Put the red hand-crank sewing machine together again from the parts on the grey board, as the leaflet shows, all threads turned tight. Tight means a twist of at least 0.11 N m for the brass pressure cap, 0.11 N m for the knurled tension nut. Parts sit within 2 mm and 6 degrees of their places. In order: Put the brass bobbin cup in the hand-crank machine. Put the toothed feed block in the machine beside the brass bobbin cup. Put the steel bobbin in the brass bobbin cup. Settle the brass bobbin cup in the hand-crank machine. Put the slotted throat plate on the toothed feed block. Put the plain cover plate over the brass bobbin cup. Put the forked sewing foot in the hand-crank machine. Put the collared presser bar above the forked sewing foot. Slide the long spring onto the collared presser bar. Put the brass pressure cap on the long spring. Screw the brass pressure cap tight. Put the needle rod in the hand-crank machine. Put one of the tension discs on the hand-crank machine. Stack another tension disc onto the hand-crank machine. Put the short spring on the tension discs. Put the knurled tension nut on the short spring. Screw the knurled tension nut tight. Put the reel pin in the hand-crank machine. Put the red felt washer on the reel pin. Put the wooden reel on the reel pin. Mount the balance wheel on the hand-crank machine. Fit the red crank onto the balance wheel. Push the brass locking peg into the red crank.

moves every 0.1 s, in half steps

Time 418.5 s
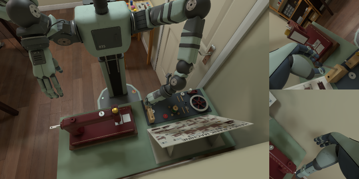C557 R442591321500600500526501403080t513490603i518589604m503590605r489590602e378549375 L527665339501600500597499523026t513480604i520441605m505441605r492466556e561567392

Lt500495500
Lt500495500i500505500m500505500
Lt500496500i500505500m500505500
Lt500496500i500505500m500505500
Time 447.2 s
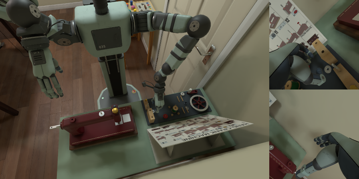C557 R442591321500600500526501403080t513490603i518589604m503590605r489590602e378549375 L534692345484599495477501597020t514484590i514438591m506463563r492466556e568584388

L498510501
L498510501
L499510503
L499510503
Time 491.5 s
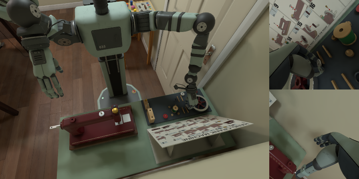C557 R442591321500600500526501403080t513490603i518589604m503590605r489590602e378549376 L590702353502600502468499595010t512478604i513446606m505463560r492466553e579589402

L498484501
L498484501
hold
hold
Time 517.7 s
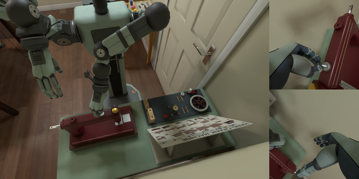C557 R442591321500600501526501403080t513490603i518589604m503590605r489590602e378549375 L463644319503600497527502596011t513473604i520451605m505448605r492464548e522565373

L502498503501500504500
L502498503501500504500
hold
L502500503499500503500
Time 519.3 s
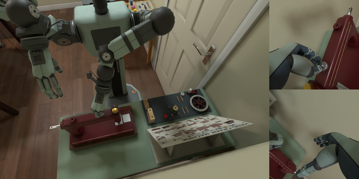C557 R442591321500600501526501403080t513490603i518589604m503590605r489590602e378549375 L463647319496600498527503596011t513473604i520451605m505448605r492464548e526568372

L502508503
L502510503
L502510503
L501506502
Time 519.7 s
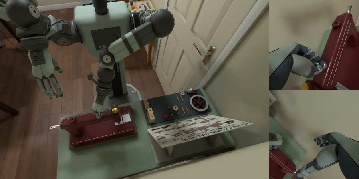C557 R442591321500600501526501403080t513490603i518589604m503590605r489590602e378549375 L463649319496600498527503596011t513473604i520451605m505448605r492464548e526570371

L501504502
hold
L502500503
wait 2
Lt499497499m500503499
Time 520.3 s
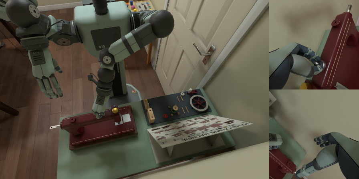C557 R442591321500600500526501403080t513490603i518589604m503590605r489590602e378549375 L463650319496600498527503596011t513473604i520451605m505448605r492464548e526570371

Lt500499500i500501500m500501500
Lt500501500i500499500m500499500
hold
Lt500501500i500498500m500499500
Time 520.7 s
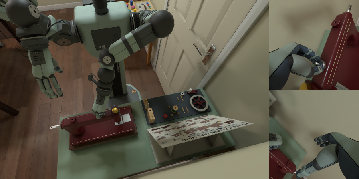C557 R442591320500600501526501403080t513490603i518589604m503590605r489590602e378549375 L463650319496600498527503596013t513475604i520450605m505447605r492464548e526570371

Lt500501500i500498500m500499500
Lt500504500i500495500m500495500
Lt500505500i500493500m500495500r500501503
Lr500501504
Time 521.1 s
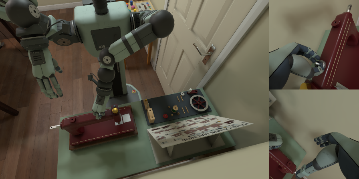C557 R442591321500600501526501403080t513490603i518589604m503590605r489590602e378549375 L463650319496600498527503596020t513478604i520446605m505443605r492464549e526570371

Lt500502500i500496500r500501505
Lm501499500r500501504
Lr500501503
L501494504
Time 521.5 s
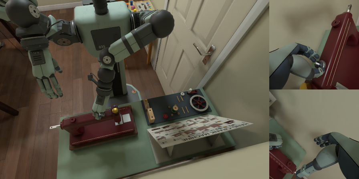C557 R442591320500600501526501403080t513490603i518589604m503590605r489590602e378549375 L463650319496600498527503596025t513480604i520442605m505442606r492466554e526570371

L501486504
L501476502
L501470502
L502472503
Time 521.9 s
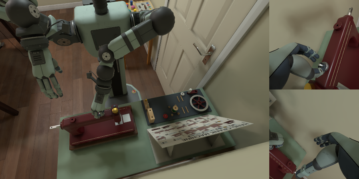C557 R442591321500600501526501403080t513490603i518589604m503590605r489590602e378549375 L463646319496600498527503596026t513480604i520442605m506441606r492466555e526568372

hold
hold
hold
hold
L506506498
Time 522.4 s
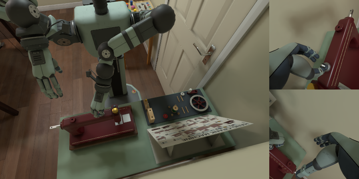C557 R442591320500600501526501403080t513490603i518589604m503590605r489590602e378549375 L463644319496600498527503596026t513480604i520442605m506441606r492466555e526567373

L512514497
L516518494
L516520494
L509516496
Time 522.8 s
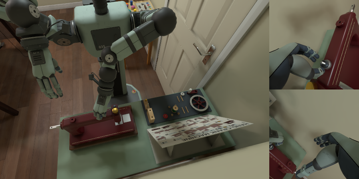C557 R442591320500600501526501403080t513490603i518589604m503590605r489590602e378549375 L466648317496600498527503596026t513480604i520442605m506441606r492466555e528569372

L504512499
L501510502
L498508501
L497504499
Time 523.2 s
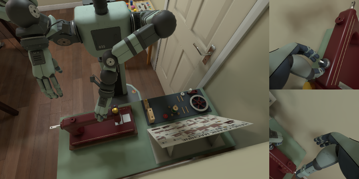C557 R442591321500600500526501403080t513490603i518589604m503590605r489590602e378549375 L466650316496600498527503596026t513480604i520442605m506441606r492466555e528571371

hold
L498498501
L497498499
hold
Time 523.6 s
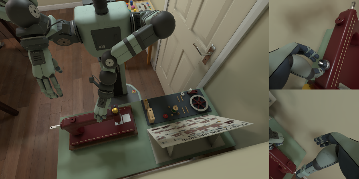C557 R442591320500600500526501403080t513490603i518589604m503590605r489590602e378549376 L465651316496600498527503596026t513480604i520442605m506441606r492466555e527571371

hold
hold
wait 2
L502498503501502502500
hold
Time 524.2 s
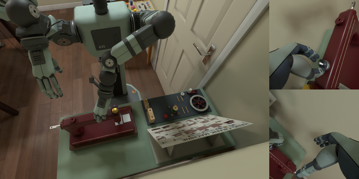C557 R442591321500600500526501403080t513490603i518589604m503590605r489590602e378549375 L465651316496600498527503596026t513480604i520442605m506441606r492466555e527571371

L501500504498504501500
hold
L502498503500504500500
L501498502500506500500
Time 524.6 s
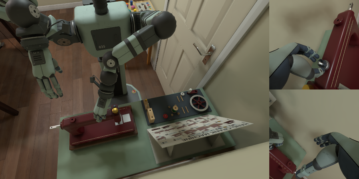C557 R442591321500600501526501403080t513490603i518589604m503590605r489590602e378549375 L465651316495600498530503595026t513480604i520442605m506441606r492466555e528571371

L499498503500506500500
L501498504500504500500
L501498504500504500500
L501498504500504500500
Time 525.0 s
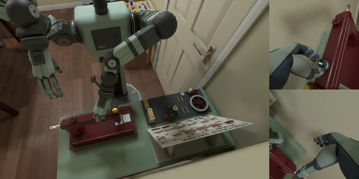C557 R442591320500600501526501403080t513490603i518589604m503590605r489590602e378549375 L465651316495600498534503594026t513480604i520442605m506441606r492466555e529572371

L502498503500504500500
L502498503500506500500
hold
L501500504498504501500
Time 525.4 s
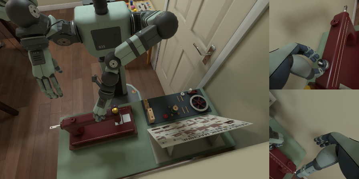C557 R442591320500600500526501403080t513490603i518589604m503590605r489590602e378549375 L465651316495600498537503593026t513480604i520442605m506441606r492466555e530572371

L501500504498506501500
L501498504500504500500
L502498503500504500500
L501498502500506500500
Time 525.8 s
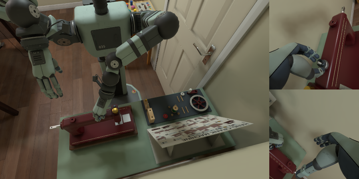C557 R442591321500600501526501403080t513490603i518589604m503590605r489590602e378549375 L464651317495600498540504592026t513480604i520442605m506441606r492466555e531572371

hold
L501498504500504500500
L501498504500506500500
hold
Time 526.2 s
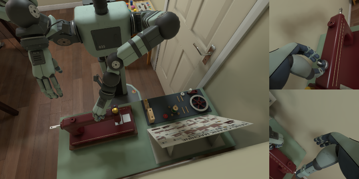C557 R442591320500600501526501403080t513490603i518589604m503590605r489590602e378549375 L464651317495600499544503590026t513480604i520442605m506441606r492466555e532572371

L501500504500504500500
L501500504500506500500
hold
L501498502500504500500
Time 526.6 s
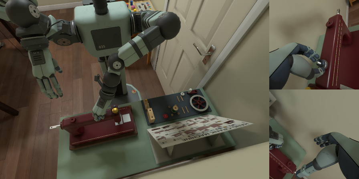C557 R442591320500600500526501403080t513490603i518589604m503590605r489590602e378549375 L464651317495600499546503588026t513480604i520442605m506441606r492466555e532572371

L499498503500506500500
L501498504
L501498504498504501500
L501498504498506501500
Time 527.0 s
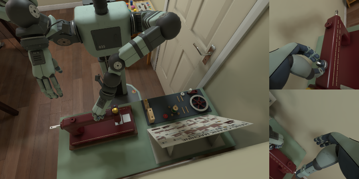C557 R442591320500600501526501403080t513490603i518589604m503590605r489590602e378549375 L464651317495600499550503587026t513480604i520442605m506441606r492466555e533572371

L502498503500506500500
L502498503500504500500
L499498503500504500500
L499500503500504500500
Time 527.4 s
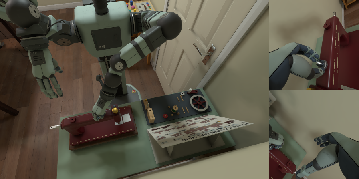C557 R442591321500600500526501403080t513490603i518589604m503590605r489590602e378549375 L464651317495600499553503585026t513480604i520442605m506441606r492466555e534573371

L501500504500504500500
L501498504500504500500
L501498504500506500500
Le508510497
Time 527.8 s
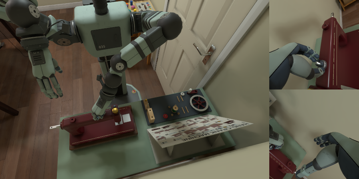C557 R442591321500600501526501403080t513490603i518589604m503590605r489590602e378549375 L464651318495600500556503583026t513480604i520442605m506441606r492466555e534573371

L502498503500504500500
L501498502500506500500
L499498503
L501500504498504501500
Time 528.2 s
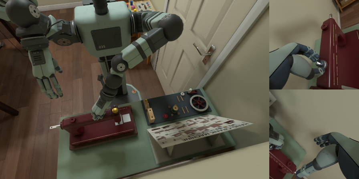C557 R442591320500600501526501403080t513490603i518589604m503590605r489590602e378549376 L464651317495600500559503581026t513480604i520442605m506441606r492466555e535574371

L501500504498506501500
L502500503500504500500
L502498503500504500500
L501498504500506500500
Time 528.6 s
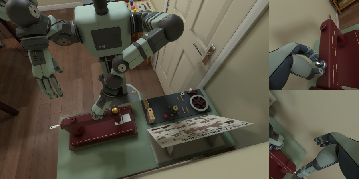C557 R442591321500600500526501403080t513490603i518589604m503590605r489590602e378549376 L464651318495600499562504579026t513480604i520442605m506441606r492466555e536574371

hold
L499498503500504500500
L501498504500506500500
hold
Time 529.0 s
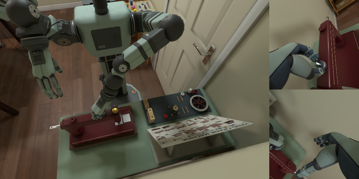C557 R442591321500600500526501403080t513490603i518589604m503590605r489590602e378549376 L463651318495600500565503576026t513480604i520442605m506441606r492466555e536574371

L501500504500504500500
L499500503500506500500
L502498503
L502498503500502500500
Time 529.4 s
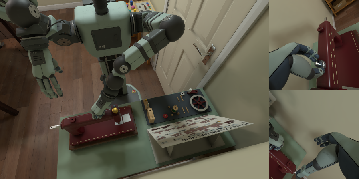C557 R442591320500600501526501403080t513490603i518589604m503590605r489590602e378549376 L463651318495600500567503574026t513480604i520442605m506441606r492466555e536575371

L503498505
L503498505
L505498504
L505498504
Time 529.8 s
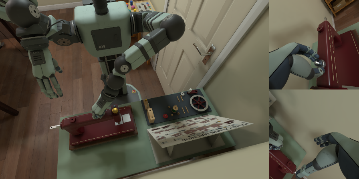C557 R442591321500600500526501403080t513490603i518589604m503590605r489590602e378549376 L464651319495600500567503574026t513480604i520442605m506441606r492466555e537575371

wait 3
L502500503
hold
L503498505
hold
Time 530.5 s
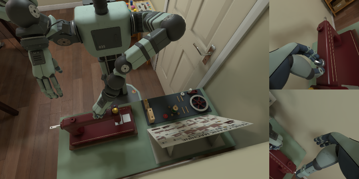C557 R442591320500600501526501403080t513490603i518589604m503590605r489590602e378549376 L464651319495600500567503574026t513480604i520442605m506441606r492466555e537574372

L504498502
hold
hold
hold
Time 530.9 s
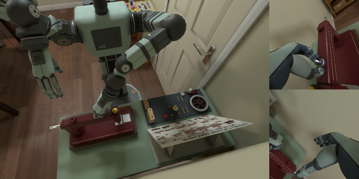C557 R442591320500600501526501403080t513490603i518589604m503590605r489590602e378549376 L465651319495600500567503574026t513480604i520442605m506441606r492466555e538574372

hold
Lt500503500i500496500m500497500
Lt500507500i500493500m500493500
Lt500507500i500493500m500493500
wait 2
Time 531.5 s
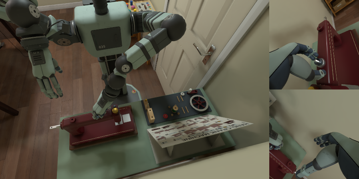C557 R442591321500600500526501403080t513490603i518589604m503590605r489590602e378549376 L465651319495600500567503574039t513486604i520435605m506434606r492466555e538574372

hold
L499492503t500501500
L497480502
L496472501
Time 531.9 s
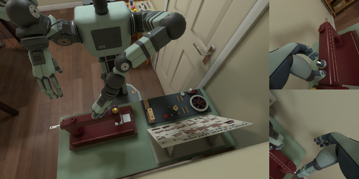C557 R442591320500600501526501403080t513490603i518589604m503590605r489590602e378549376 L464648319495600500567503574040t513487604i520434605m506434606r492466555e537573372

L496468501
L506468506
L522468514500496500500
L542470523500492500500
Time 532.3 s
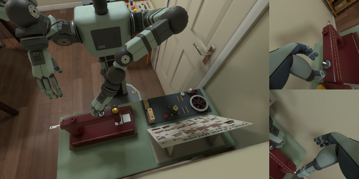C557 R442591320500600501526501403080t513490603i518589604m503590605r489590602e378549375 L467641320495600500566503575041t512487604i520434605m506434606r492466555e539569375

L560476532500490500500
L576490538500488500500
L588502542500484500500e570502544
L592514544502480499500e572510546
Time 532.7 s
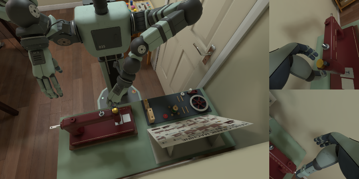C557 R442591321500600500526501403080t513490603i518589604m503590605r489590602e378549375 L484640328495600500557503582041t512487604i520434605m506434606r492466555e552567384

L591522543501478497500e565512548
L588530542501478497500
L587536543502476499500
L585538542502476499500
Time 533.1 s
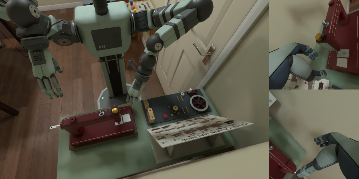C557 R442591321500600501526501403080t513490603i518589604m503590605r489590602e378549375 L504647338496600499541502591041t512487604i520434605m506434606r492466555e566570396

L583542538501474497500
L583546538501474497500
L583546538502474499500
L583546538502472499500e544550552
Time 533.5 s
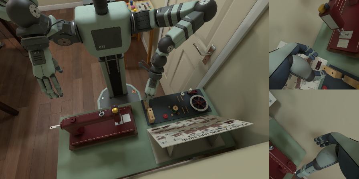C557 R442591321500600501526501403080t513490603i518589604m503590605r489590602e378549375 L523658346497600500522501598041t512487604i520434605m506434606r492466555e577578407

L580548538501472497500
L579550539501472497500
L580550538501472497500
L579550539501472497500
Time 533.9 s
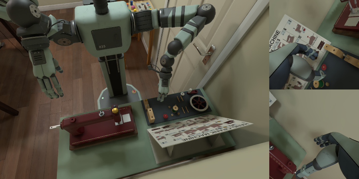C557 R442591321500600500526501403080t513490603i518589604m503590605r489590602e378549375 L541669354499600500501500600041t513487604i520434605m506434606r492466555e586590422

L578548537499474498500
L579548539499474498500
L580550541501474497500
L579548539502478499500
